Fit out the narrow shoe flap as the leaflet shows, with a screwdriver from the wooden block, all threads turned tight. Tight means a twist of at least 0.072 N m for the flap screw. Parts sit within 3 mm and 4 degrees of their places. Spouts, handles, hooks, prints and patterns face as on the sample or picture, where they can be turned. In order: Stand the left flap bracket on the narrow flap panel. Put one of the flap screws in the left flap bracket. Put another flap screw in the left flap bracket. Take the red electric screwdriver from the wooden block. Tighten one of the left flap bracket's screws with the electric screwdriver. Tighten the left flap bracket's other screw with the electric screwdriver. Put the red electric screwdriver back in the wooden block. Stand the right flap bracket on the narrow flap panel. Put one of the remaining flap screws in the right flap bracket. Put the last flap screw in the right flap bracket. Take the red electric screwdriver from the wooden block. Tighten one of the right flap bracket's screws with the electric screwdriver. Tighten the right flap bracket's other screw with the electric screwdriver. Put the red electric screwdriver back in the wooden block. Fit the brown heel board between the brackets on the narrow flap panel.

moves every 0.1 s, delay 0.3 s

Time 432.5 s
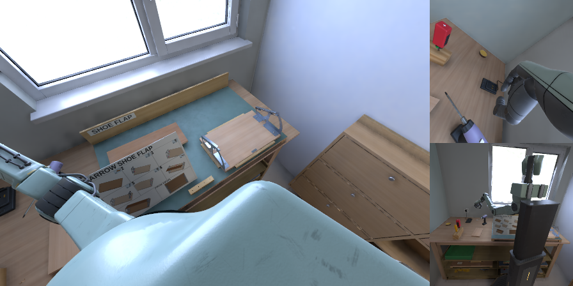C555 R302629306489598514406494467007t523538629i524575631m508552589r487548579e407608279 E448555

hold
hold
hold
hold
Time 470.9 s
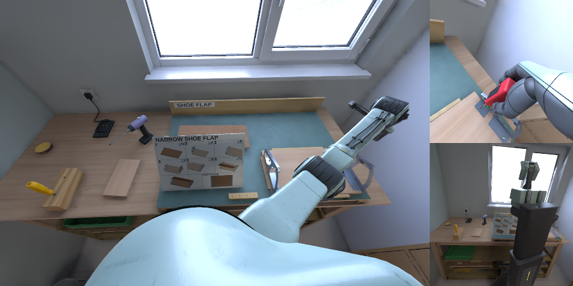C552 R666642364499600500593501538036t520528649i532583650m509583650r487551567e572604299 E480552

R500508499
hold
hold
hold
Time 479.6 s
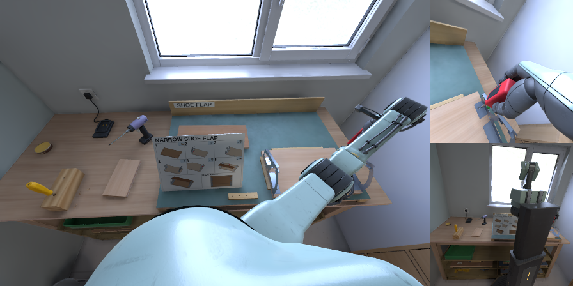C553 R665640364499600499580501560036t519528649i532582650m509583650r487551567e575602295 E480552

R472478513499494503500
R464478519499491503500
R459480523499489504500
R456481524500489504500
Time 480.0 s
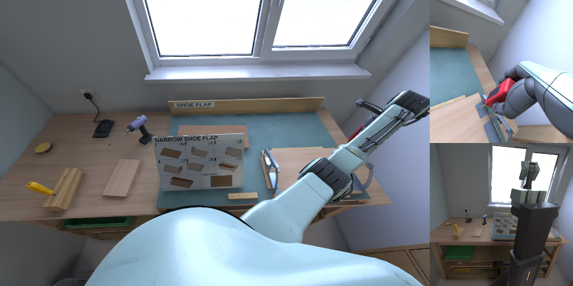C552 R659631366498600499578502563036t519528649i532582650m509583650r487551567e573602298 E480552

R454482524500488504500
R453485523500488504500
R453487523500488503500t505538487i497482494m498481492
R452489523500488503500
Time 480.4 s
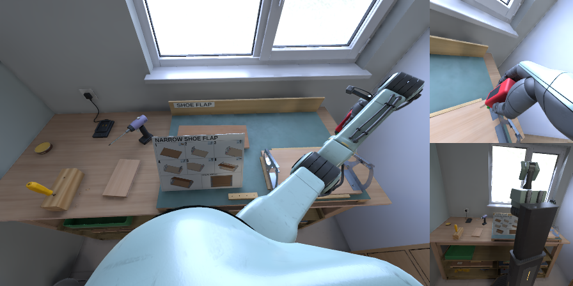C553 R641623376494600498566506575036t519528649i532582650m509583650r487551567e568603303 E480552

R452490523500488503500
R452491523500488503500
R451492522501488503500
R451492521501489503500
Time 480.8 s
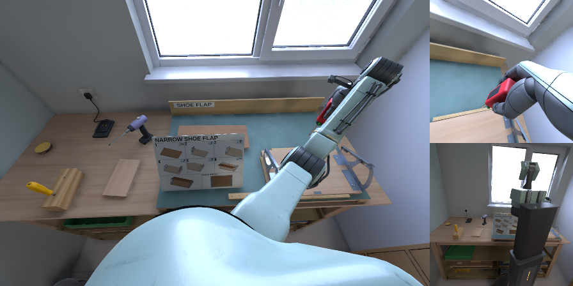C553 R620618386491600497551508585036t519528649i531582650m508582650r487551567e562605309 E480552

R450493520500489503500
R450493519501489503500
R450494519501489502500
R450495517501489502500
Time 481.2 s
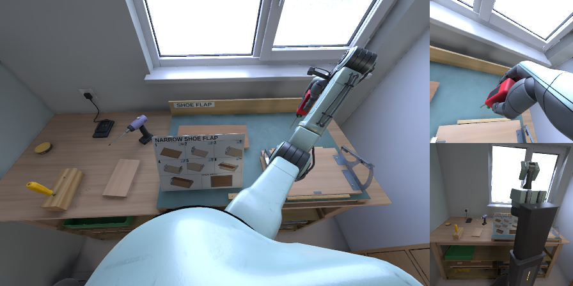C553 R599615396488599495535509593036t519528649i530582650m507582650r487551567e554606315 E480552

R450495517501489502500
R450495516501489502500
R449494514501489503500
R449494513501489502500
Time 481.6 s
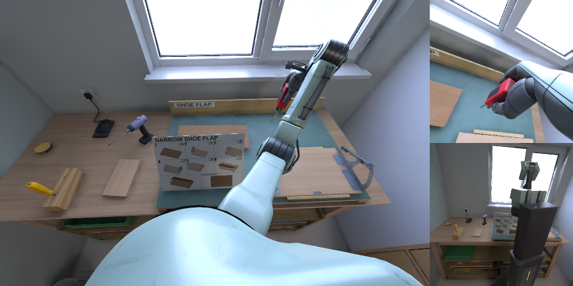C553 R576613404486599495518508598036t519528649i530582650m507582650r487551567e545607321 E480552

R448494512501489502500
R448495511500489502500
R448494510500489502500
R448493508501490502500
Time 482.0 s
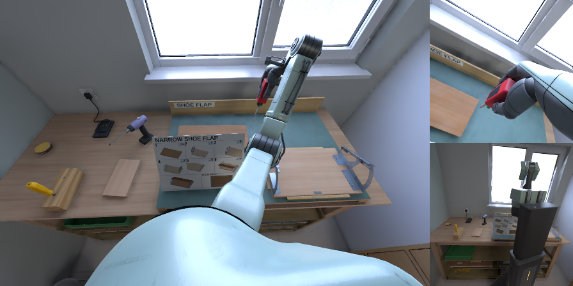C553 R553611411485599493501507600036t519528649i530582650m507582650r487551567e536608326 E480552

R447493507501490502500
R447493506501490502500
R448493505501490501500
R448493503501490501500
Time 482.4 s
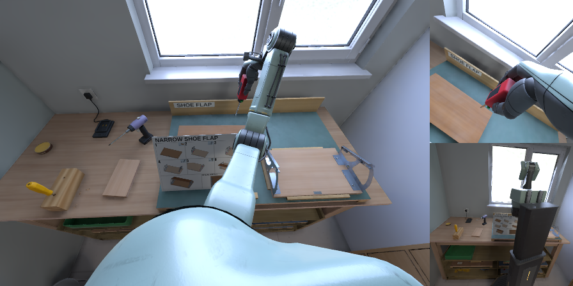C553 R530609415484598491484506599036t519528649i530582650m507582650r487551567e526607330 E480552

R447492502501489502500
R447492500501489502500
R447493499501490501500
R447493498501490501500
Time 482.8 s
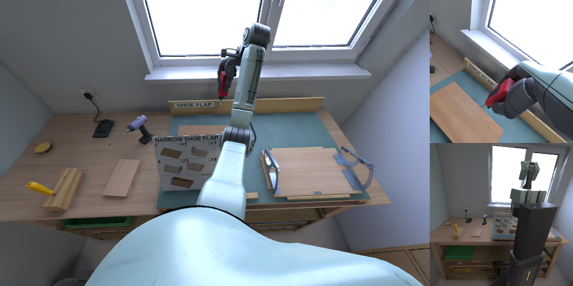C553 R506606418484598490469504595036t519528649i530582650m507582650r487551567e515606334 E480552

R447492497501490501500
R448493495501490501500
R452494494501491501500
R471496496500495501500
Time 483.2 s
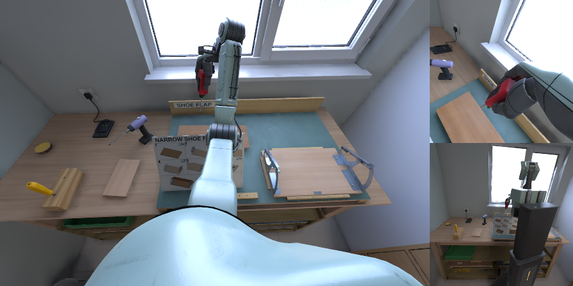C553 R482604417484598489454503589036t519528649i530582650m507582650r487551567e503605336 E480552

R491497498
hold
hold
hold
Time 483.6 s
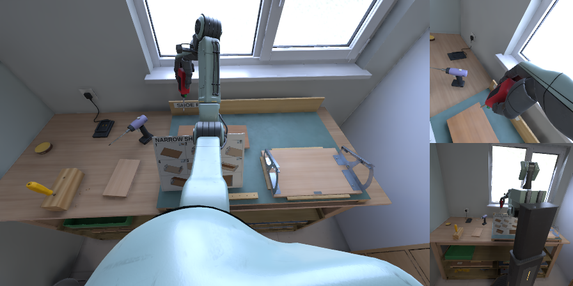C553 R466602416485598487445502583036t519528649i530582650m507582650r487551567e496604337 E480552

hold
R477497496501495500500
R455494492501491500500
R445493490501490500500
